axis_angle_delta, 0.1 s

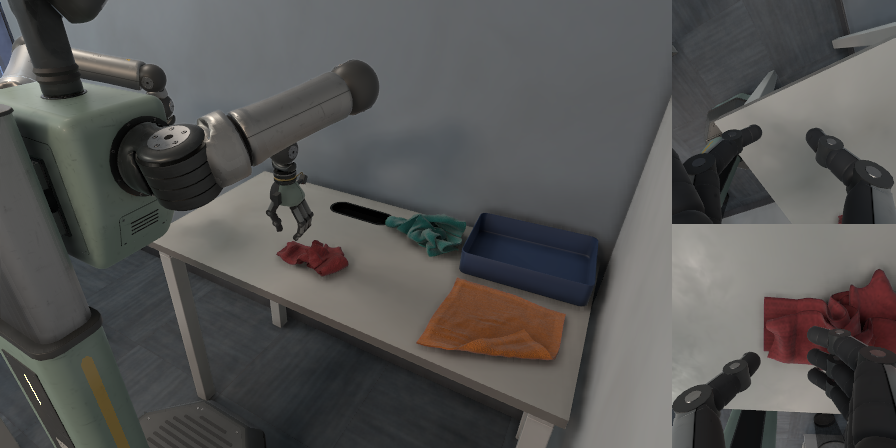R 474 -115 81, 0 0 -100, 13 -99 0, 45, tips 0 -32 145, 23 30 147, 0 30 147, -23 30 146. L 457 303 134, 0 0 -100, 86 -51 0, 42, tips 0 31 145, 23 -103 129, 0 -29 147, -23 -103 129. Base. Camera -343 -773 726, 73 45 -52, 52 -85 -1

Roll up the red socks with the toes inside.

right position: 0.1 0.1 -0.5; rotation: -0.32 -0.11 -0.94 1.1; gripper: 4.7; thumb: 0.0 -0.2 0.0; index: 0.0 0.2 0.0; middle: 0.0 0.2 0.0; ring: 0.0 0.2 0.0
left position: 0.0 0.0 0.0; gripper: 4.2; thumb: 0.0 0.0 0.0; index: 0.0 0.0 0.0; middle: 0.0 0.0 0.0; ring: 0.0 0.0 0.0
base: 0.0 0.0 0.0
